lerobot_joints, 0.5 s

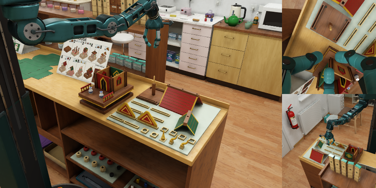R joints -53 77 37 10 -75 167, 466 541 1193, -1 0 -100, -39 -92 0, 24, tips 0 -21 153, 18 10 153, -18 10 152. Torso joints 759. Base. Camera 653 -772 1627, -16 85 -50, 98 20 2
{"j1.pos": -53.1, "j2.pos": 77.1, "j3.pos": 36.8, "j4.pos": 9.5, "j5.pos": -75.1, "j6.pos": 166.7, "grip.pos": 17, "thumb_x.pos": 0.0, "thumb_y.pos": -20.8, "thumb_z.pos": 152.7, "index_x.pos": 17.7, "index_y.pos": 10.2, "index_z.pos": 152.6, "middle_x.pos": -17.6, "middle_y.pos": 10.2, "middle_z.pos": 152.2, "t1.pos": 758.9, "forward.pos": 0.0, "left.pos": 0.0, "turn_left.pos": 0.0}

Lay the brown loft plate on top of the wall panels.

{"j1.pos": -53.1, "j2.pos": 77.5, "j3.pos": 35.6, "j4.pos": 9.4, "j5.pos": -74.4, "j6.pos": 166.5, "grip.pos": 16, "thumb_x.pos": 0.0, "thumb_y.pos": -20.6, "thumb_z.pos": 152.6, "index_x.pos": 18.1, "index_y.pos": 9.9, "index_z.pos": 152.5, "middle_x.pos": -17.0, "middle_y.pos": 9.9, "middle_z.pos": 152.2, "t1.pos": 758.9, "forward.pos": 17.2, "left.pos": 0.0, "turn_left.pos": -0.5}
